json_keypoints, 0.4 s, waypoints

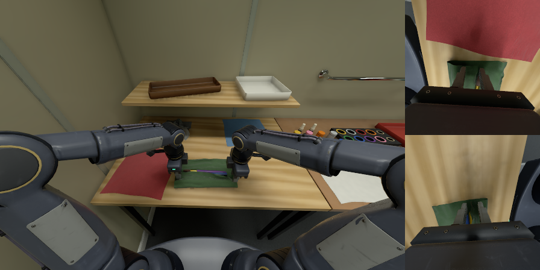R 365 -138 35, 0 0 -100, -100 0 0, 25. L 387 103 30, 0 0 -100, 100 0 0, 31. Base. Head 0 42. Camera 55 0 550, 74 0 -67, 0 -100 0
{"right": {"points": [364.5, -137.9, 154.7, 387.4, -137.5, 34.8, 342.3, -137.6, 34.6]}, "left": {"points": [386.9, 102.6, 149.7, 412.5, 102.9, 29.7, 361.1, 103.0, 29.7]}, "base": [0.0, 0.0, 0.000], "head": [-0.001, 0.735]}

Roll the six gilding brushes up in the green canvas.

{"right": {"points": [364.0, -138.1, 137.5, 387.0, -137.7, 17.6, 341.9, -137.8, 17.4]}, "left": {"points": [385.5, 103.3, 135.6, 410.9, 103.5, 15.6, 360.1, 103.6, 15.6]}, "base": [0.2, 0.2, 0.000], "head": [-0.001, 0.736]}
